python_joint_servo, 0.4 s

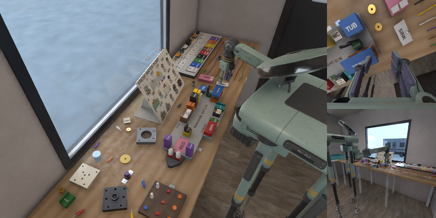R joints 94 104 -78 95 -74 100 10, 588 -359 918, -1 1 -100, -12 -99 -1, 51. Torso joints 580. Base. Camera -27 766 1814, 53 -50 -69, -69 -72 0
arm.servo_j([1.646, 1.814, -1.369, 1.657, -1.293, 1.749, 0.178])
arm.gripper.move(0.051)
torso.move(0.580)
base.move(0.000, 0.000, 0.000)

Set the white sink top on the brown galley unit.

arm.servo_j([1.488, 1.770, -1.449, 1.306, -1.408, 1.737, -0.574])
